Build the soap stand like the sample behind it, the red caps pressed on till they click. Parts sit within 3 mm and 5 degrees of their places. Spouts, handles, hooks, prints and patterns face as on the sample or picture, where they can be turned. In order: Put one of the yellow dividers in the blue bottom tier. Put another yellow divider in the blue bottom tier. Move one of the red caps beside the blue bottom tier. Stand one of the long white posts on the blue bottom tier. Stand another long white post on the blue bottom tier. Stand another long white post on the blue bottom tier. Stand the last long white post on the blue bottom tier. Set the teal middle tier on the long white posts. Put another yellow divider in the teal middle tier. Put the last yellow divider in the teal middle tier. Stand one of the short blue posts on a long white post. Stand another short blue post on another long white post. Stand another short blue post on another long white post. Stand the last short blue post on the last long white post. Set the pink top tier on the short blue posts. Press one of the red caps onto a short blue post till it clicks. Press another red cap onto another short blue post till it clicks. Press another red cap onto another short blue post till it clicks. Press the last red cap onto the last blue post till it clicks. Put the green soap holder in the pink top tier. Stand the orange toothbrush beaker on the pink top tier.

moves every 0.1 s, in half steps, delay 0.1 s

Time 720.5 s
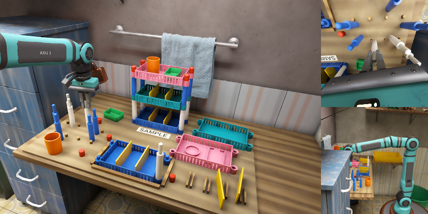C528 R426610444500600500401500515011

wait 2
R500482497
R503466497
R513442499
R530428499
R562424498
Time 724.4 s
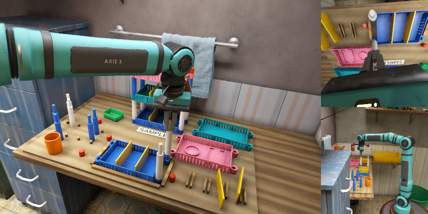C528 R511597392500600500401500515011

R497512500
R497520500
R497522500
R497524500
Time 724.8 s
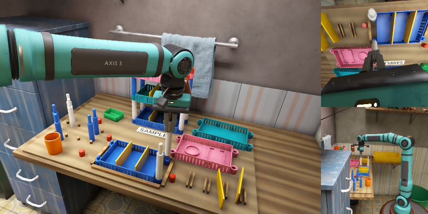C528 R511599392501600500401501515011

R497524500
R497526500
R497528500
R497528500
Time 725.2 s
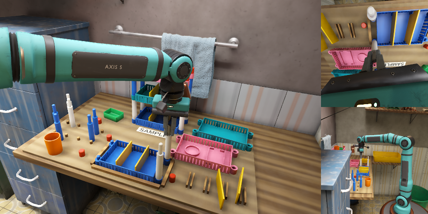C528 R511603392501600500401501515011

R497524500
hold
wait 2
R497508500
R497502500500500500510
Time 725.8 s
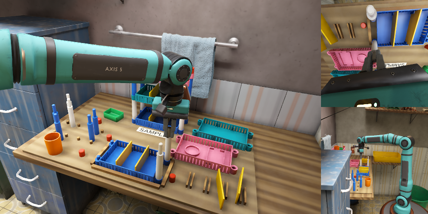C528 R511604392501600500401501515011

R497500500
hold
hold
hold
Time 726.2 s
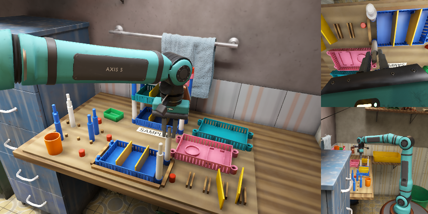C528 R511605392501600500401501515021

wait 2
R499484499
R499468499
R499444499
R493428501
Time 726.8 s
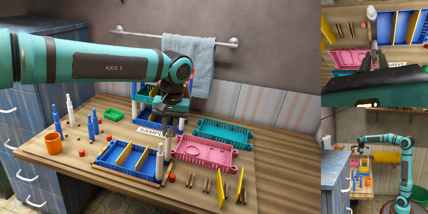C528 R511602392501600500401501515021

R467420515
R436422532
R403436550
R381454561500500500511
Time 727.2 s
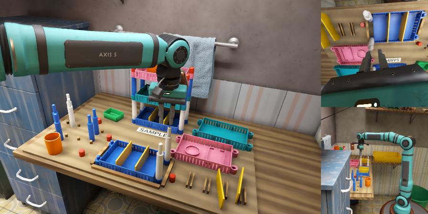C528 R506591395501600500401501515021

R369472567
R364488569
R361500569
R359508568501500501500
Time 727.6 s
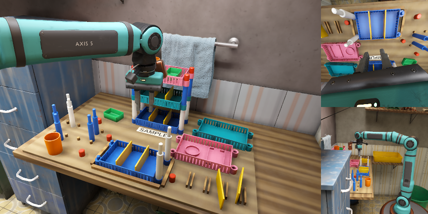C528 R487587405501600499401501515032

R361516567
R361518567
R361520567
R359518568
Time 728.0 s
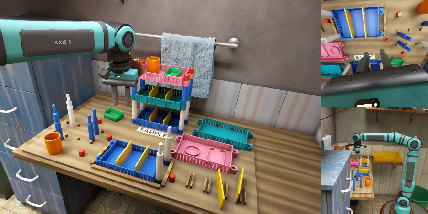C528 R466589415501600499401501515032

R359516568
R359514568
R361510569
R361508569
